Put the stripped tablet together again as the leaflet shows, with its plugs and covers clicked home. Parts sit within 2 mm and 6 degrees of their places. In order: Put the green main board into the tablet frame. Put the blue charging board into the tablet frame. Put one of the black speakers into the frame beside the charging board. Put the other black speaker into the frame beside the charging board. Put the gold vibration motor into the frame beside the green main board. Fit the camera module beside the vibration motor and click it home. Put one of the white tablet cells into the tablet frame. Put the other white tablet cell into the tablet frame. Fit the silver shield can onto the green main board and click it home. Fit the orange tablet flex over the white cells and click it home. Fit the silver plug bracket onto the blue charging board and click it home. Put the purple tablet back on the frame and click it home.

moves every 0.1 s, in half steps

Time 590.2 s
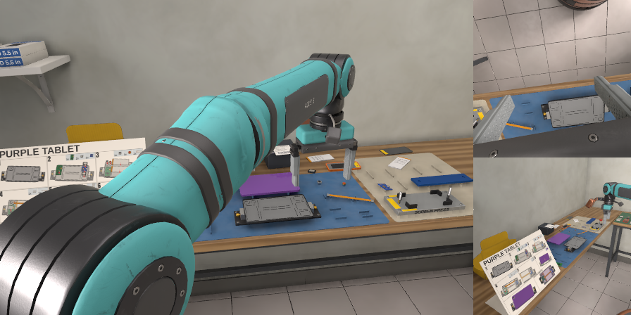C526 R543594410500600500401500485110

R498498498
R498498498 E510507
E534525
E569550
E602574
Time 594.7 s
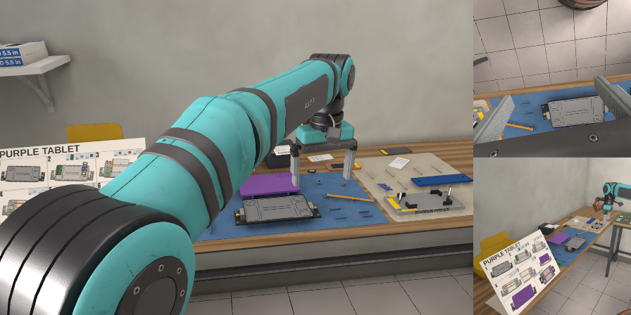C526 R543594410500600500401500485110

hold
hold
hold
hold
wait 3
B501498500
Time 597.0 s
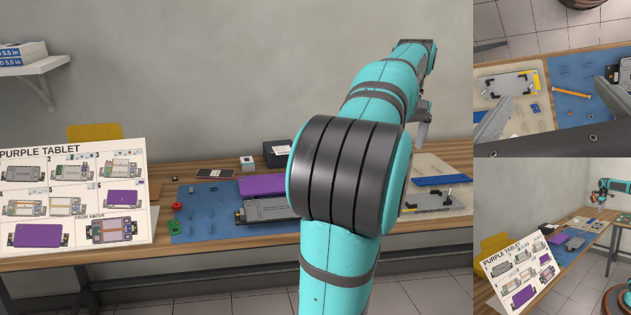C526 R605594446500600500401500485110

B530426500
B530427500
B530427499
B528429500
B527431500
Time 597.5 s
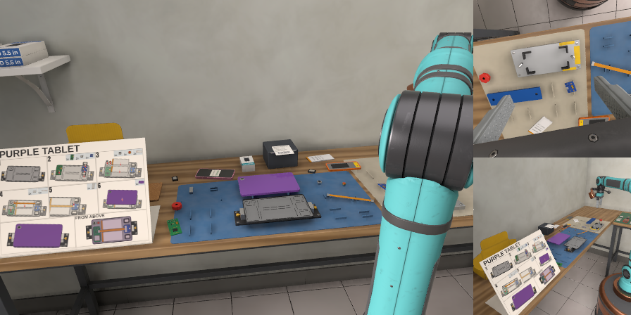C526 R638594466500600500401500485110

B526435500
B525439499
B523443499
B521448500
B519453500
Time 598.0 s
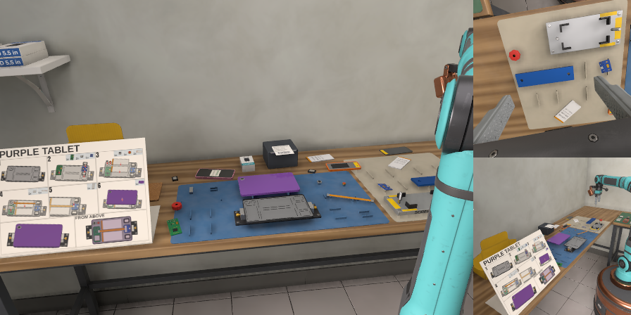C526 R666594482500600500401500485110

B517459500
B514465500
B511472500
B508478500
B506485500
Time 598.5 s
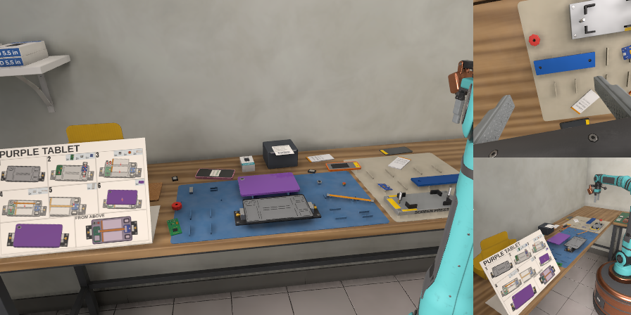C526 R682594491500600500401500485110

hold
hold
hold
hold
hold
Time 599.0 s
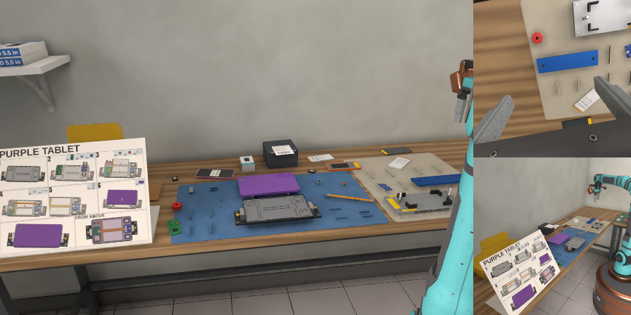C526 R683594492500600500401500485110

R490488497
R475478494
R437470486
R402468481500502500500
R368468476498506500500
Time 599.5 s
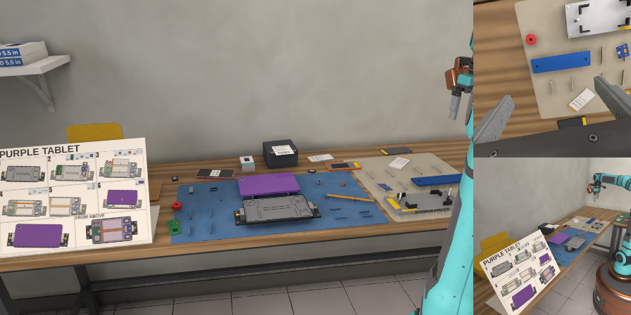C526 R675591491500600500401500485110

R353470472498510500475
R344474472496514499500
R341476470496518501500
R338480471494522501500
R338482469494526502500
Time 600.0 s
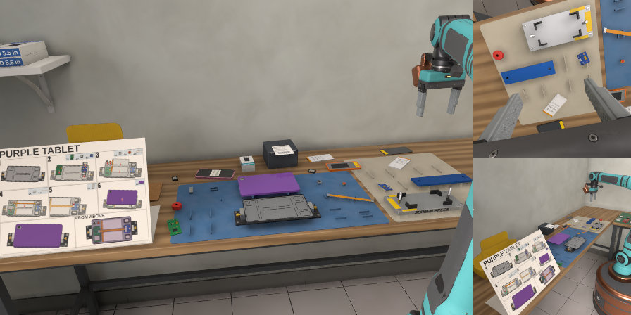C526 R647586486501600497400500494085

R337486468492528502500
R338488469492530502500
R337490469490532502500
R337492470490532503500
R337496469490534503500
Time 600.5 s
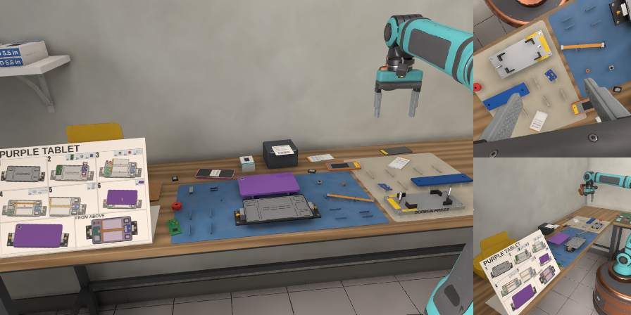C526 R610583480499600491401501517085

R336498469491532506500
R336498470491532506500
R336498470491532506500
R335498470491534505500
R336498471491534505500
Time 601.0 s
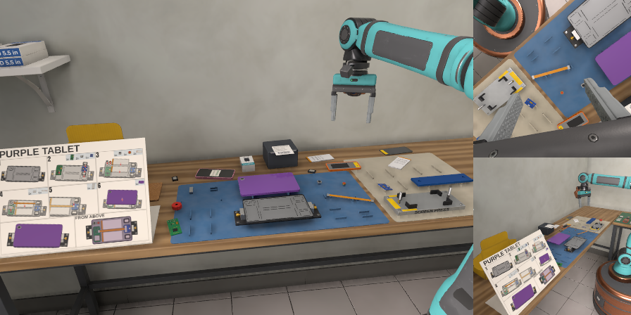C526 R576583474495599486408501539085

R335496470492532506500
R335496471493532508500
R334496471491532509500
R334498471491532508500
R335500473491532508500
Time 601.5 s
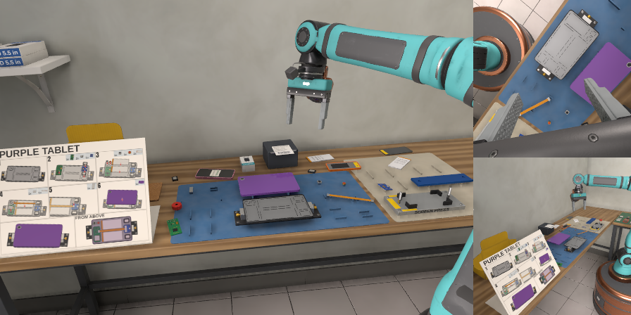C526 R541583468487598482419500559085

R336504472493532508500
R337514472493534508500
R337526473494534508500
R342544475493534510500
R348560476493532510500
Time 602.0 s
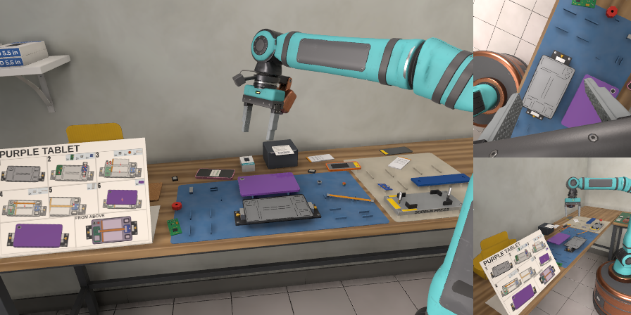C526 R508587462479596482435500576085

R358576476494532510500
R366590477494532511500
R375604480496532509500
R383612483496530510500
R389618485497526510500
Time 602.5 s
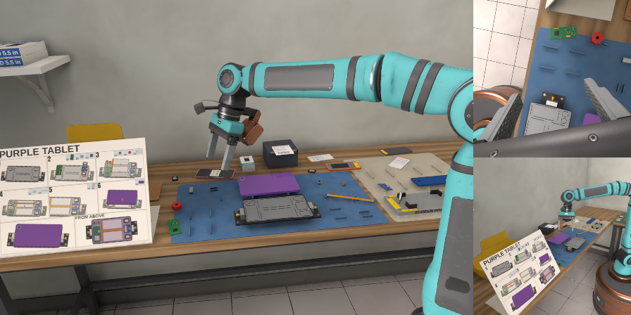C526 R482604458470594484452500588085

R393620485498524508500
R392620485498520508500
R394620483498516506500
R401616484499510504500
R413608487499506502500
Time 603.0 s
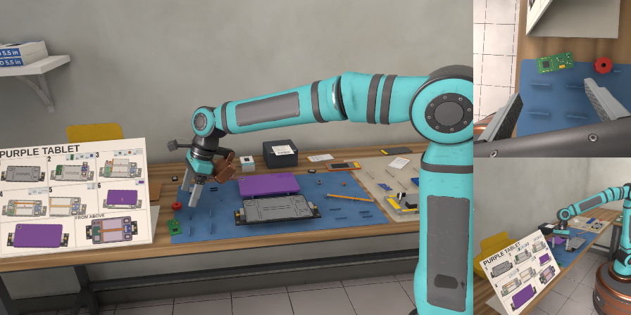C526 R459629455464592487466500594085

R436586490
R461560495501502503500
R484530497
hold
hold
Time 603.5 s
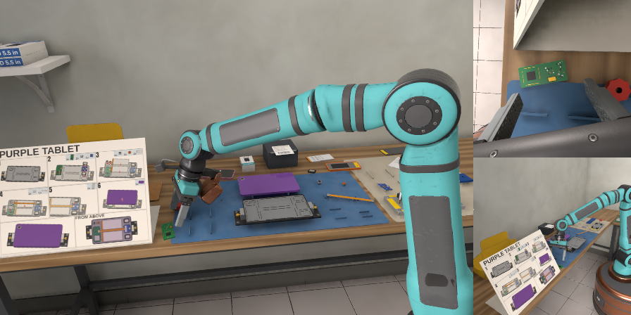C526 R448644453463592488468500595085

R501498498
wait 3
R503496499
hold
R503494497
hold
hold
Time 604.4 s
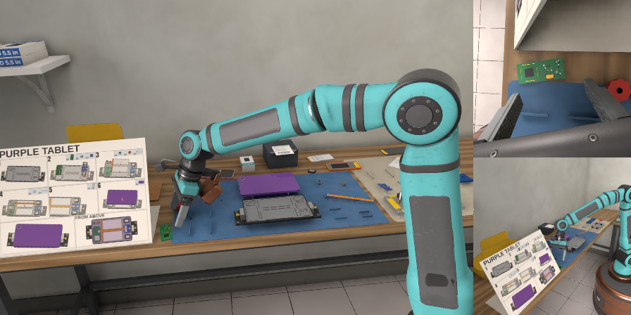C526 R448644453463592488468500595085

R503498499
hold
R503492499
R501482498
R492476491501502496500
R479476480504506489500
R466490470506510481500
